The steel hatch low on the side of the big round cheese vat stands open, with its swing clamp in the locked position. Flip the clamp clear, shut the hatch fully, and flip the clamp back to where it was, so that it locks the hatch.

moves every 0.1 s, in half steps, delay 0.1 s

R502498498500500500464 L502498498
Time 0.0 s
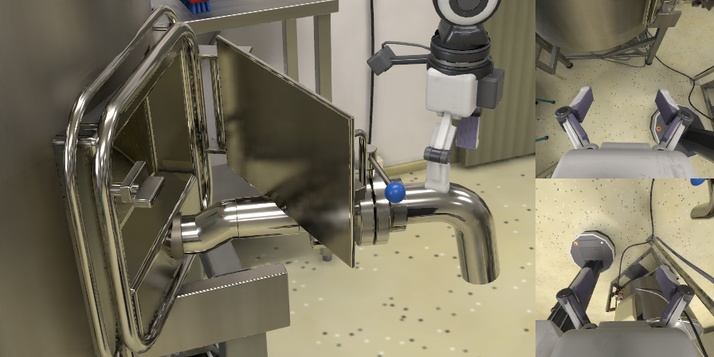C530 R549629469500600500548500588096e619540458 L437623333480564574597506522096e485535247

R478508499498510510500
R438524503494524525500
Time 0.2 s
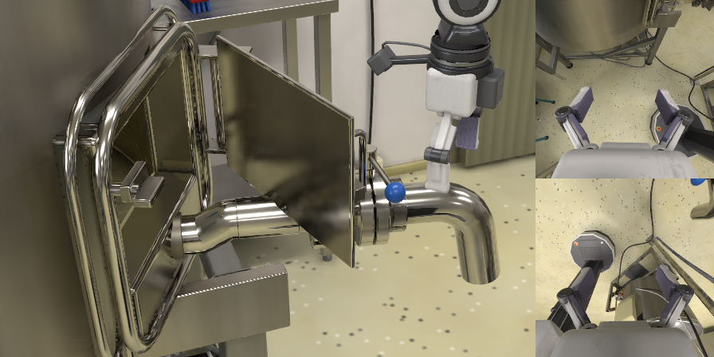C530 R549629469500600500549500587090e619540458 L437623333480564574597506522096e485535247

R409532505492534537500
R402532507491536543500
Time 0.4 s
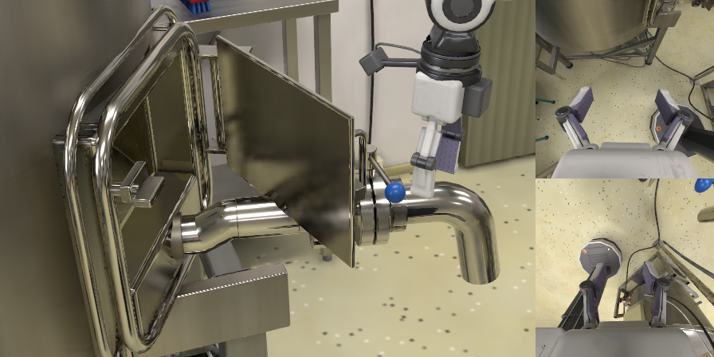C530 R542632470490599498556507582060e617539458 L437623333480564574597506522096e485535248

R407526506490536545500
R413522506488536546500
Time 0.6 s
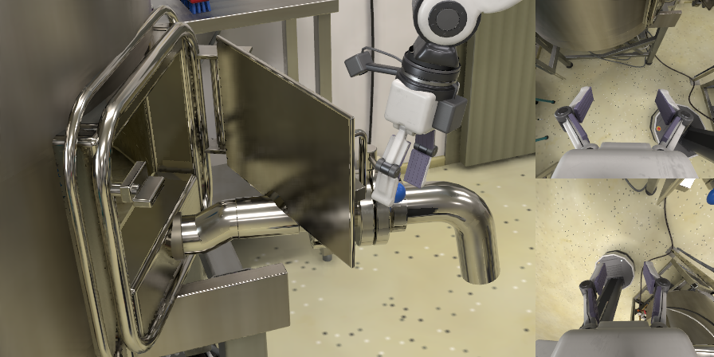C530 R535635471480598497563515577060e612540459 L436623333480564574597505522096e485535248

R419516505488534546500
R423514506488532546500
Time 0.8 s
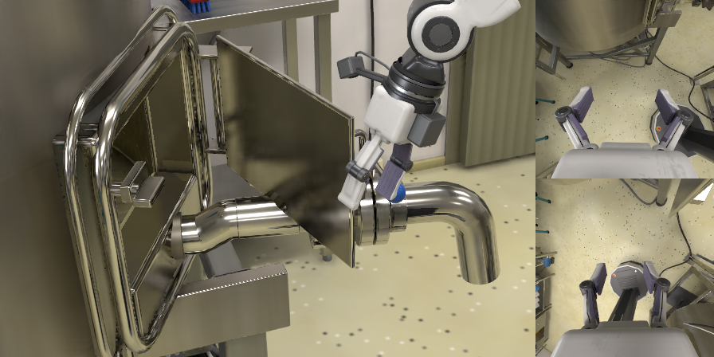C530 R524638471462593497569531565060e609541461 L436623333480564574597505522096e485535248

R425512506488530545500
R429510505489528543500
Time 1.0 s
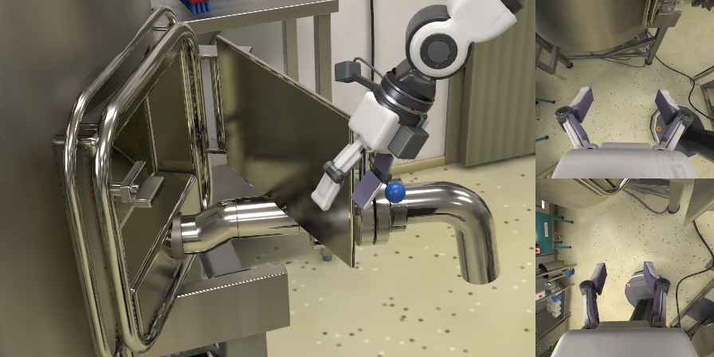C530 R516639472449586498570543557060e606543463 L437623333480564574597506522096e485535247

R433506506487526542500
R440504505487524542500
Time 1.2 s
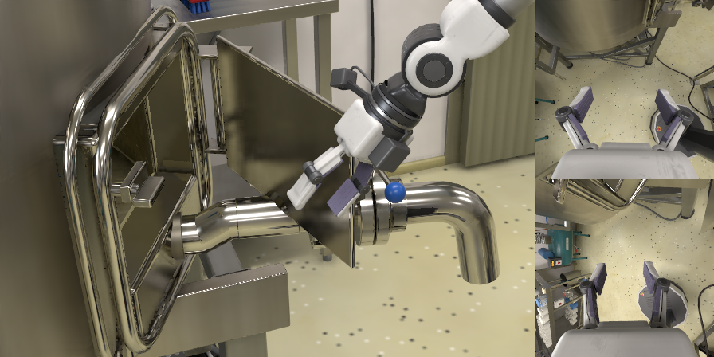C530 R511640473441580500569552550060e602544464 L437623333480564574597506522096e485535247

R443502508487524542500
R447500507487522540500
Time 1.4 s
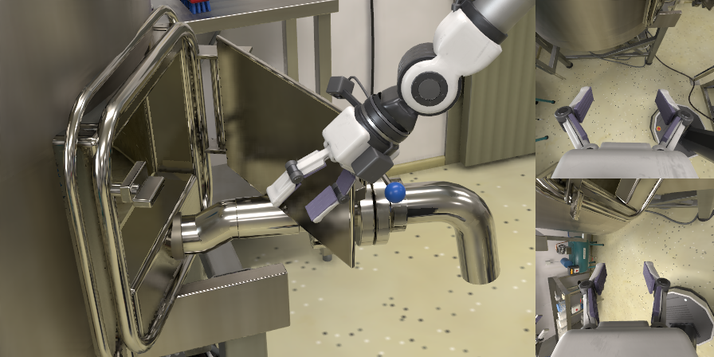C530 R503641474428569502564566540060e598546465 L436623333480564574597505522096e485535247

R447500507485520540500
R447500507485518540500
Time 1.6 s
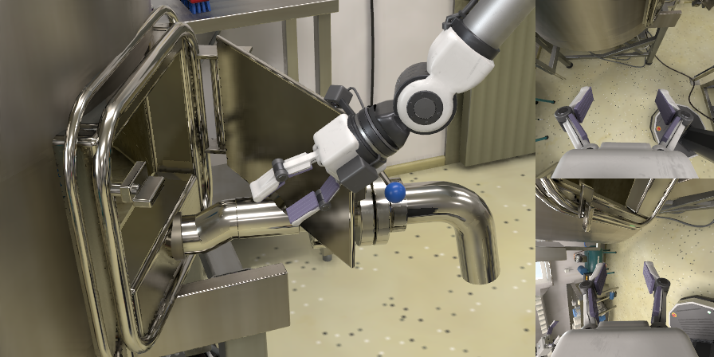C530 R497641475420560505558575532060e593548466 L437623333480564574597506522096e485535247

R447500509485518540500
R447498509485518540500
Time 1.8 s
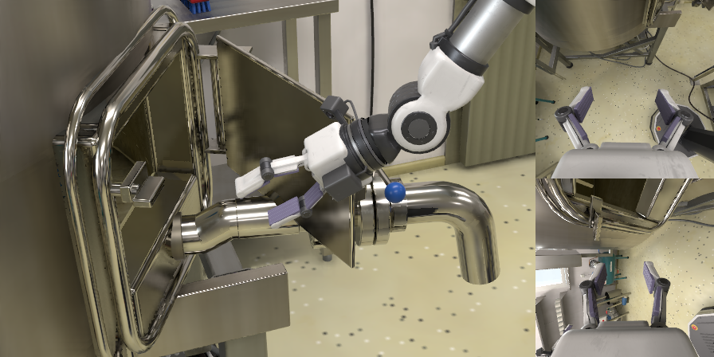C530 R493641475415552506552582526060e587550466 L437623333480564574597506522096e485535247

R445496510485518540500
R442496512485516540500
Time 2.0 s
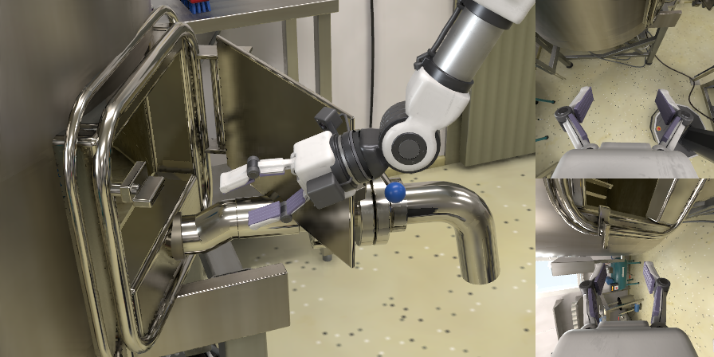C530 R486641477408538510539590517060e579552466 L437623333480564574597506522096e485535247

R433496514485516542500
R423496516484514546500
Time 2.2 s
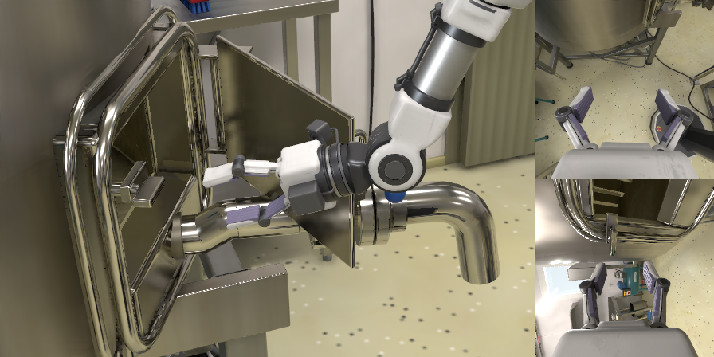C530 R480641478405527514528595511060e570555464 L437623333480564574597506522096e485535247

R421496516485512542500
R426498513488510536500
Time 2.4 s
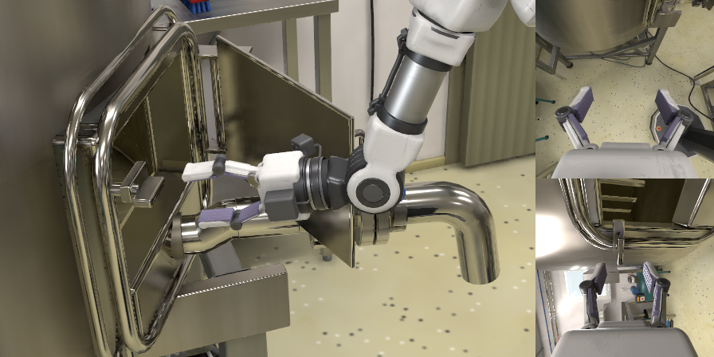C530 R474641480403517517518598506060e559560461 L437623333480564574597506522096e485535247

R447496509493508525500
R475496503
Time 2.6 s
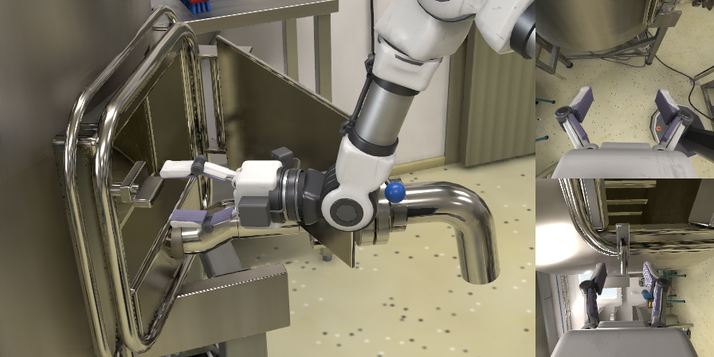C530 R465641482402504520504600500060e550566458 L436623333480564574597505522096e485535247

hold
hold
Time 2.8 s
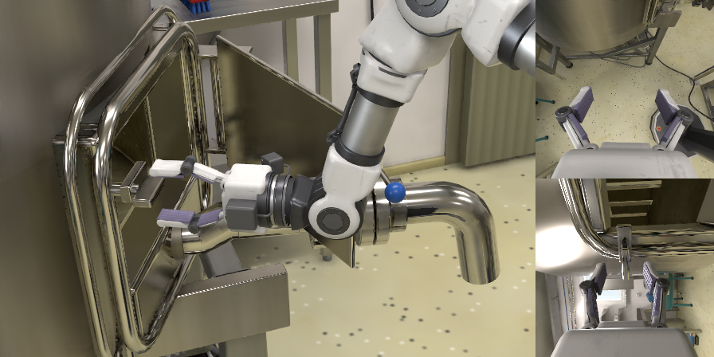C530 R463641482402501521501600500060e546568456 L436623333480564574597505522096e485535247

hold
R502500500
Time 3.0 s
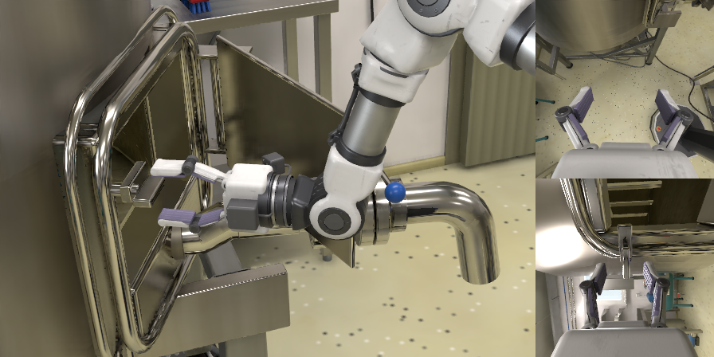C530 R463641482402501521501600500060e546568456 L437623333480564574597506522096e485535247

R502500500500500502476
R495500503
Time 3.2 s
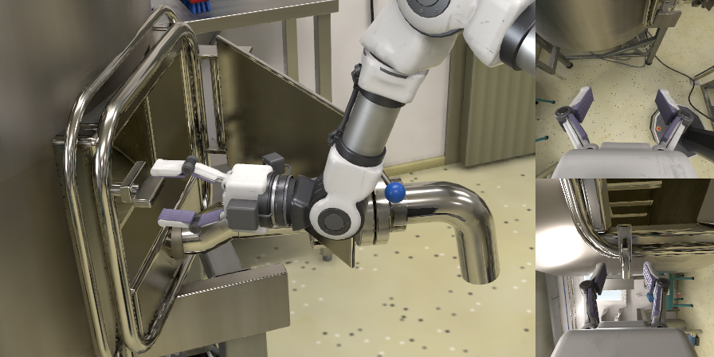C530 R463641482402501521501600500060e546568456 L437623333480564574597505522096e485535247

R483498511
R481498510502500500500
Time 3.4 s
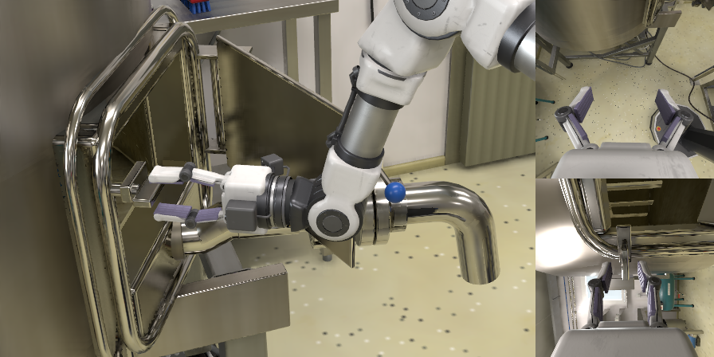C530 R462641482402500521500600499036e545569456 L436623333480564574597505522096e485535247

hold
hold
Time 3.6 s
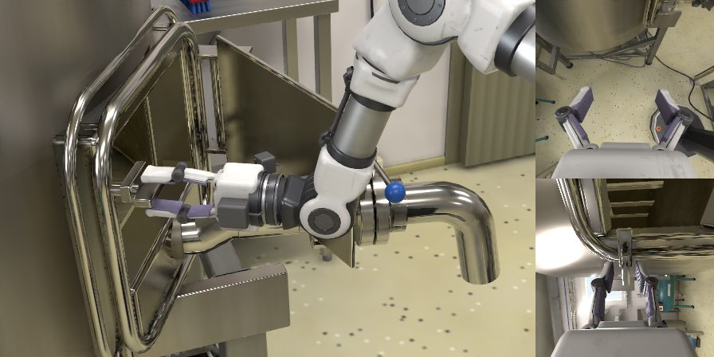C530 R460641484402500521500600500036e544570455 L437623333480564574597505522096e485535247

R504498501500500500464
hold
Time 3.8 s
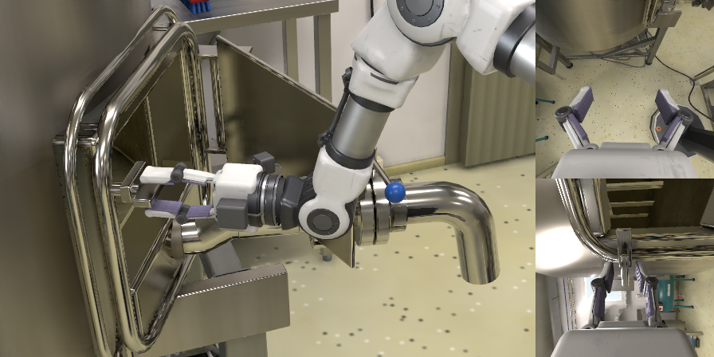C530 R460641484402500521500600500036e544570455 L436623333480564574597505522096e485535247

hold
R502498498
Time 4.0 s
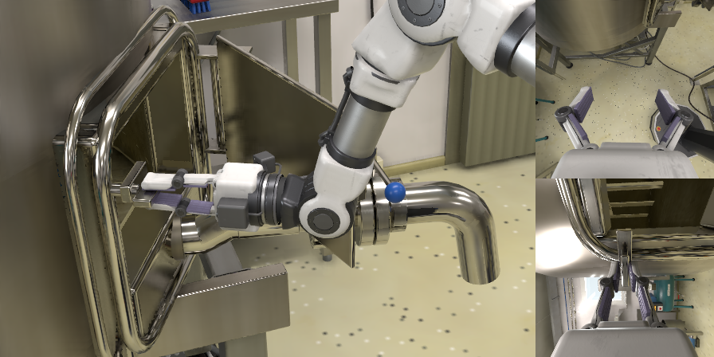C530 R460641484402500521500600500016e544570455 L437623333480564574597505522096e485535247

hold
R502496498515500497500
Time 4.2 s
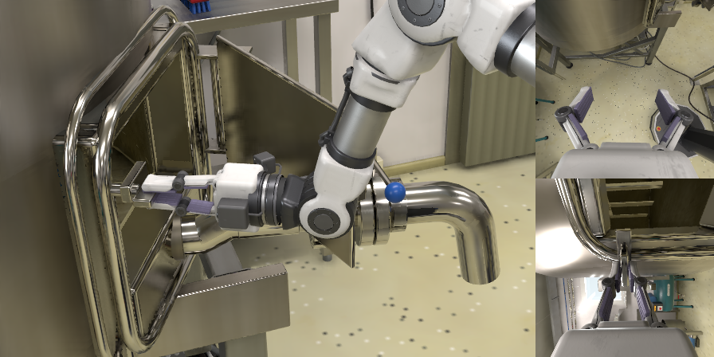C530 R460641484402500521500600500012e544570455 L437623333480564574597505522096e485535247

R502496498541500492500
R502496498570500487500
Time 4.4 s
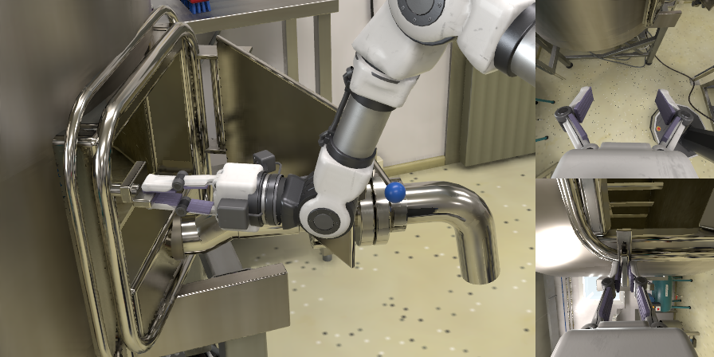C530 R460641484402500521501600502012e544570455 L436623333480564574597505522096e485535247

R502496500598500480500
R502496498609500479500
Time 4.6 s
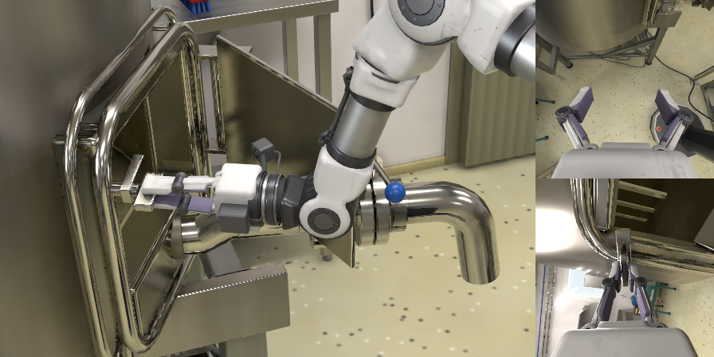C530 R460641484402500521506595530012e544570455 L437623333480564574597505522096e485535247

R502496498613500478500
R502496498613500478500
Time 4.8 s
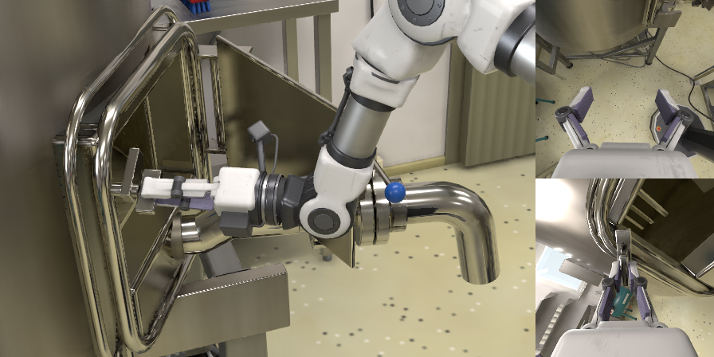C530 R460641484402500521513577562012e544570455 L436623333480564574597505522096e485535247

R502496498609500479500
R502496498598500480500
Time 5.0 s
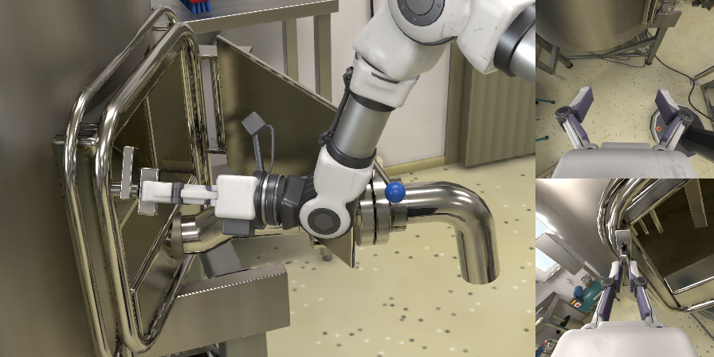C530 R460641484402500521518547586012e544570455 L436623333480564574597505522096e485535247

R502496498581500483500
R502496498555500490500
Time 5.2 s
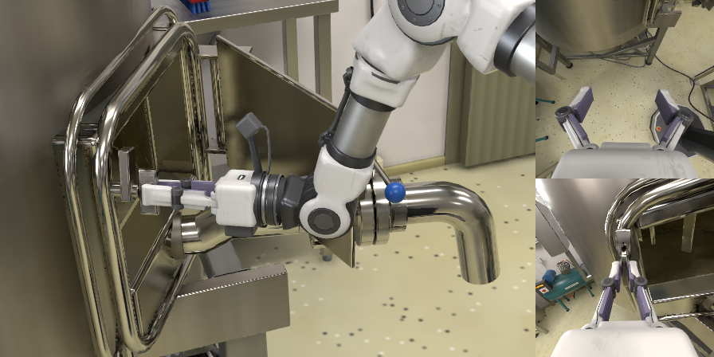C530 R460641484402500521520516597012e544570455 L437623333480564574597505522096e485535247

R502496498528500496500
hold
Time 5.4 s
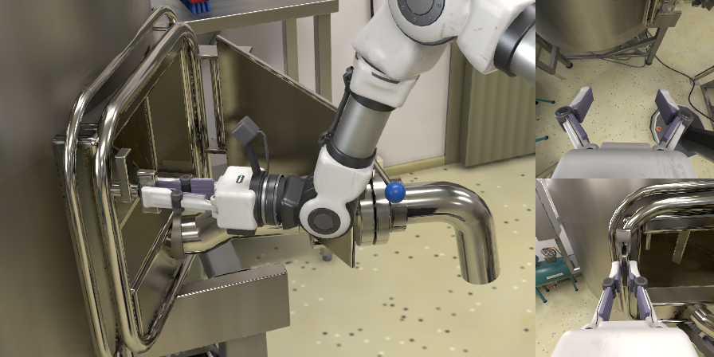C530 R460641484402500521521500598012e544570455 L437623333480564574597505522096e485535247

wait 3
R502494498
R505492497
hold
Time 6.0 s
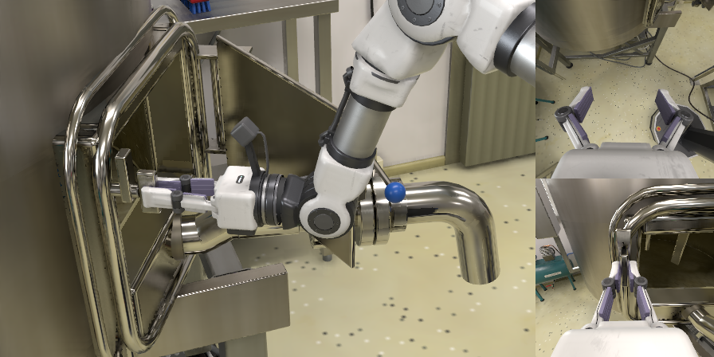C530 R460641484402500521521500598012e544570455 L436623333480564574597505522096e485535247

hold
hold
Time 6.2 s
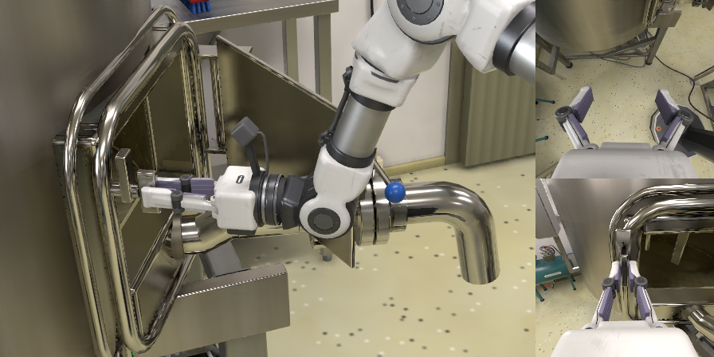C530 R460641484402500521521500598012e544570455 L436623334480564574597505522096e485535247

R505492497504500501520
hold
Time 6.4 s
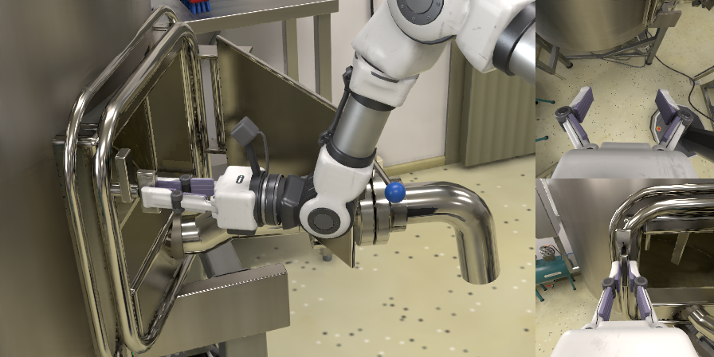C530 R460641484402500521521500598012e544570455 L436623333480564574597505522096e485535247

hold
hold
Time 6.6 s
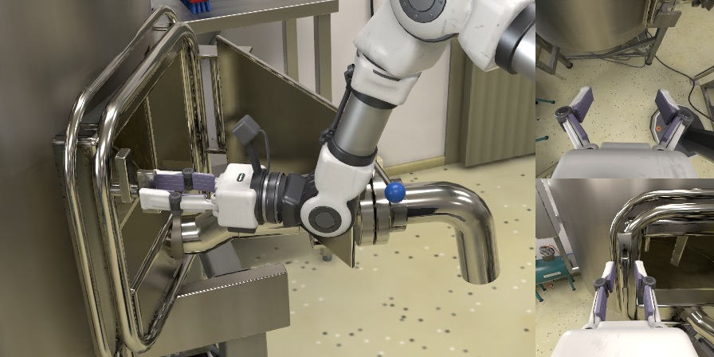C530 R460640483402499521521499598031e544569455 L437623333480564574597505522096e485535247

R503502503500500498514
R525488507499500487500
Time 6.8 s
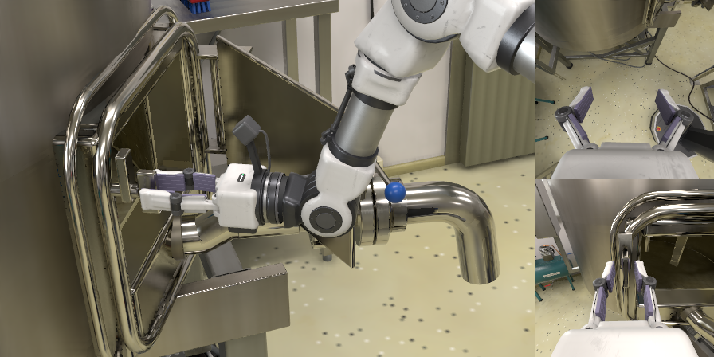C530 R460640483402500521521498598035e544569455 L437623333480564574597505522096e485535247

R555472512495502476500 L502498498
R577458515494502470500
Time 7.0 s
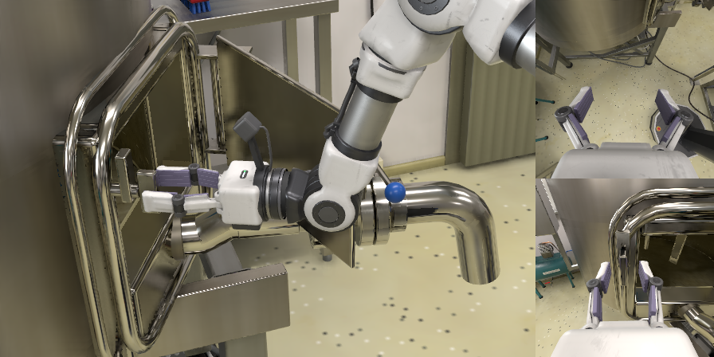C530 R461640484402502521521498598046e546568456 L436623333480564574597505522096e485535247

R581458515492502470500
R575460520494502470500
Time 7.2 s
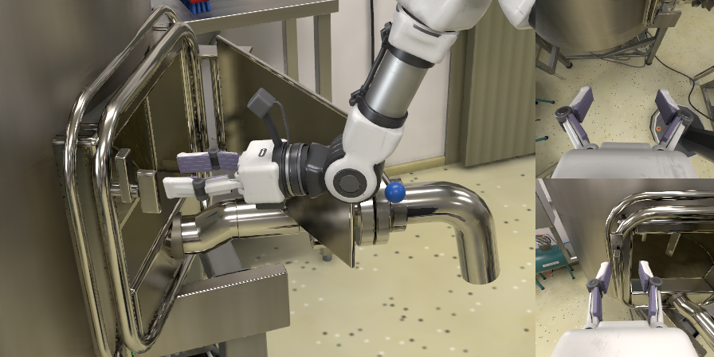C530 R471635486404515522522498598046e556560459 L437623333480564574597505522096e485535247

R568464525494504470500
R564466526494504472500
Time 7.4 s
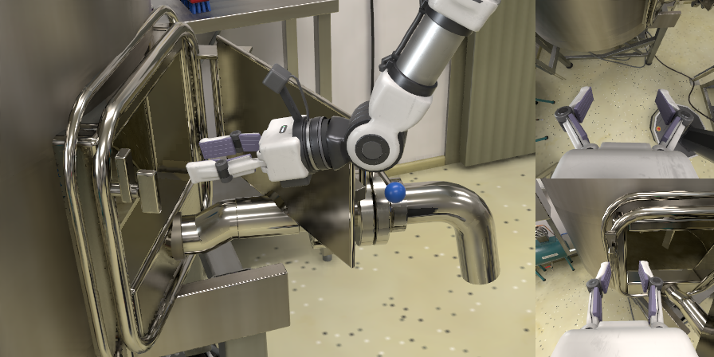C530 R478631488406525522522498597046e568553462 L437623333480564574597505522096e485535247

R562468526493502474500
R562468528495502476500
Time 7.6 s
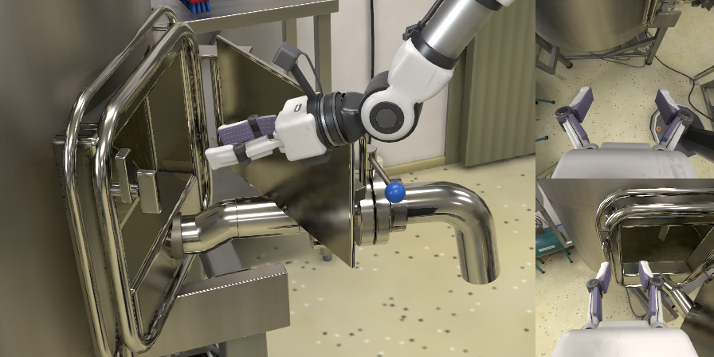C530 R484628490409534523523498597046e579549464 L436623333480564574597505522096e485535247

R561468530495502476500
R561470532497500477500
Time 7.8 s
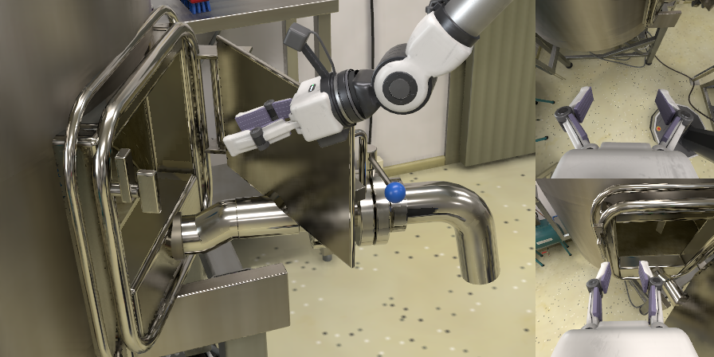C530 R489625493412541523524497597046e589548465 L437623333480564574597505522096e485535247

R560470534497500477500
R561472538496500479500
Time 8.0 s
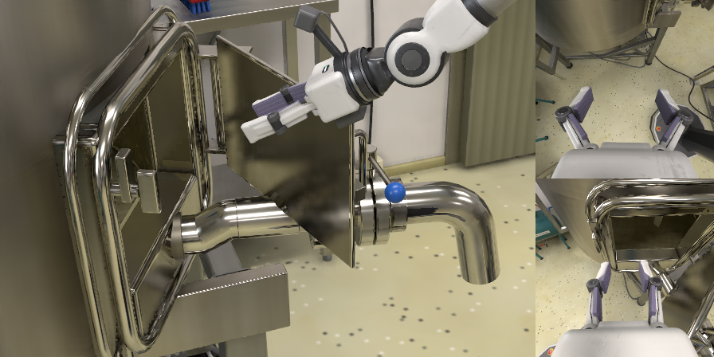C530 R495623497415548522523497597046e599548466 L437623333480564574597505522096e485535247

R561474538494500478500
R563478540494498478500
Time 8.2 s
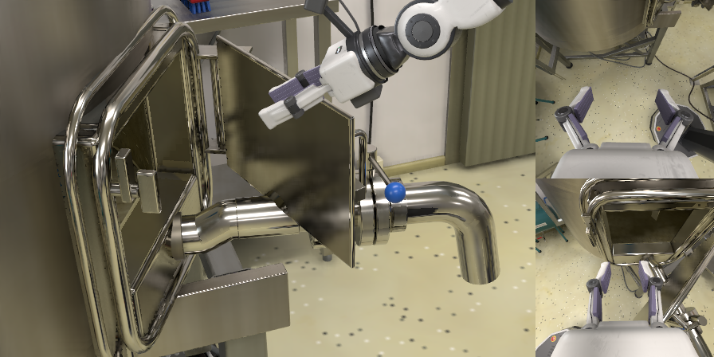C530 R499621499417552521523497597046e607549467 L437623333480564574597505522096e485535247

R565478541496496479500
R568482543496494479500
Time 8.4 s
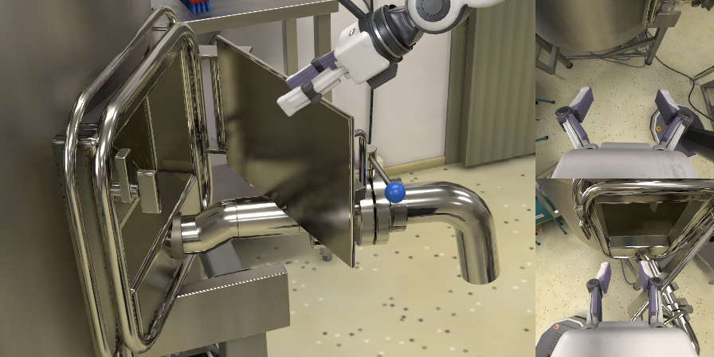C530 R507618505422560519521497598046e614551467 L437623333480564574597505522096e485535247

R570486546494494478500
R573494551493492476500
